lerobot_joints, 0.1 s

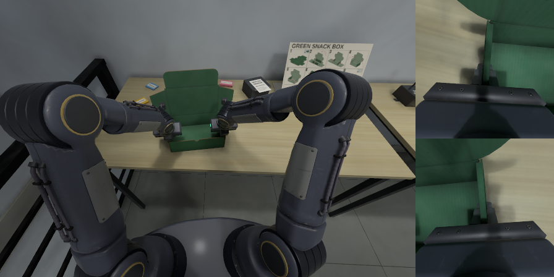R joints -16 38 -2 102 -52 28 53, 551 -112 22, 44 2 -90, 3 -100 -1, 9. L joints -28 38 -18 105 -42 23 50, 542 123 23, 45 2 -89, 4 -100 0, 10. Torso joints 388. Base. Head -5 52. Camera 43 -6 615, 62 -5 -79, -9 -100 0
{"right_j1.pos": -15.7, "right_j2.pos": 37.5, "right_j3.pos": -1.8, "right_j4.pos": 102.3, "right_j5.pos": -52.5, "right_j6.pos": 28.1, "right_j7.pos": 52.7, "right_grip.pos": 9, "left_j1.pos": -28.0, "left_j2.pos": 37.5, "left_j3.pos": -17.8, "left_j4.pos": 104.7, "left_j5.pos": -41.7, "left_j6.pos": 22.9, "left_j7.pos": 49.6, "left_grip.pos": 9, "t1.pos": 388.3, "forward.pos": 0.0, "left.pos": 0.0, "turn_left.pos": 0.0, "pan.pos": -4.9, "tilt.pos": 51.9}

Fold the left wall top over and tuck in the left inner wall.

{"right_j1.pos": -18.6, "right_j2.pos": 38.8, "right_j3.pos": -6.3, "right_j4.pos": 104.0, "right_j5.pos": -57.2, "right_j6.pos": 23.5, "right_j7.pos": 58.8, "right_grip.pos": 26, "left_j1.pos": -30.0, "left_j2.pos": 39.6, "left_j3.pos": -21.1, "left_j4.pos": 106.0, "left_j5.pos": -44.0, "left_j6.pos": 18.5, "left_j7.pos": 53.2, "left_grip.pos": 25, "t1.pos": 385.5, "forward.pos": -0.1, "left.pos": -0.1, "turn_left.pos": 0.0, "pan.pos": -4.9, "tilt.pos": 52.0}
